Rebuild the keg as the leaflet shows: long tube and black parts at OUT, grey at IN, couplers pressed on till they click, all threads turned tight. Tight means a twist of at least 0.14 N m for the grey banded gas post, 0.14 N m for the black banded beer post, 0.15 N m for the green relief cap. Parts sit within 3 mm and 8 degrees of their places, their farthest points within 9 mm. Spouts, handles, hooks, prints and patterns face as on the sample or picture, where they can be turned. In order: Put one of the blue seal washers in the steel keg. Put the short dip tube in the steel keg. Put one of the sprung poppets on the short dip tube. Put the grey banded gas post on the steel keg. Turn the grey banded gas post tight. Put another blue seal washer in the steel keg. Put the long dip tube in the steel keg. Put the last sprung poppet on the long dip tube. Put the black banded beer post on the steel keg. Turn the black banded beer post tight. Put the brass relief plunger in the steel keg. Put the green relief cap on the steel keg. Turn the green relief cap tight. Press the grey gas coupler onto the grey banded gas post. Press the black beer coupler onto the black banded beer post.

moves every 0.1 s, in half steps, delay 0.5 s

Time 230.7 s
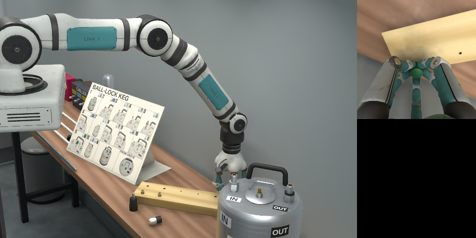C521 R545702605500600500486500599021t500482646i517495645m511515645r488515645l482495645e481566573

R487420436500476502500t500516490i480506487m486482485r514482486l522506486
R487422432500474502500t500518489i478507485m484479483r515480484l525507484
R487422432500474500500t500519488i477508484r516479483l526507482
R485422434500474500500i477508485
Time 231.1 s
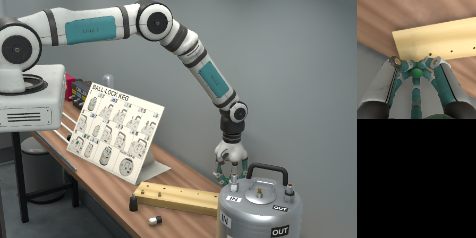C521 R544689601501600500476500597021t500482646i517495645m511515645r488515645l482495645e480552571

R487422434498474502500
R487422432498474502500
R490424430500474500500
R492428427500476500500
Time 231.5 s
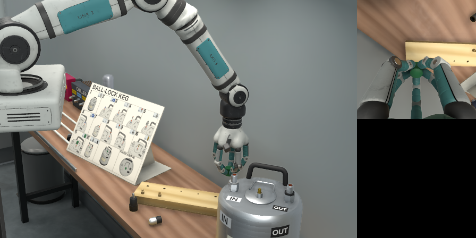C521 R541669585501600501455500589021t500483645i517495645m511515645r488515645l482495645e478532563

R497434421500476502500
R503440418500474502500
R510446413500474500500
R514454409498474500500
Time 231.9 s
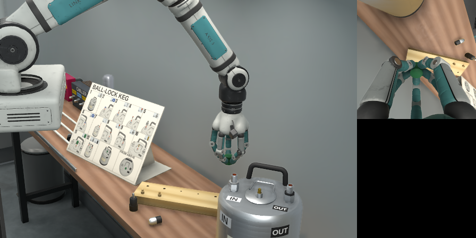C521 R539655573501600500440500580021t500483645i516495645m511515645r488515645l482495645e472517554

R520462408498474500500m483479483
R525470406500474500500
R529476405500474500500
R531482407500474500500
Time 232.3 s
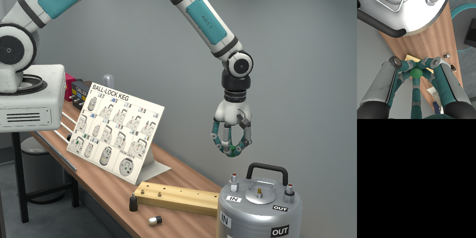C521 R540641555500600501425500567021t500483645i516495645m511515645r488515645l482495645e467508544

R530486415498476500500
R527488424498480500500
R518490444500486500500
R510492463500490500500
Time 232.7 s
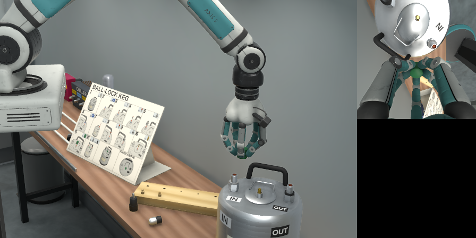C521 R547634531500600501412500548021t500483645i516495645m511515645r488515645l482495645e467507534

R504496478
hold
hold
Ri478507486m483480483r517480483l526506483
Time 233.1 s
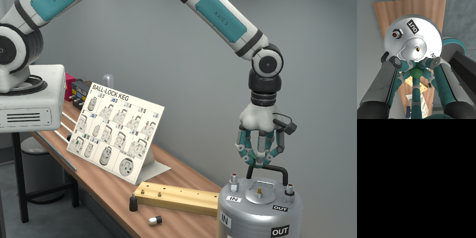C521 R552632517500600501407500536021t500483645i516495645m511515645r488515645l482495645e469510527

hold
hold
hold
hold
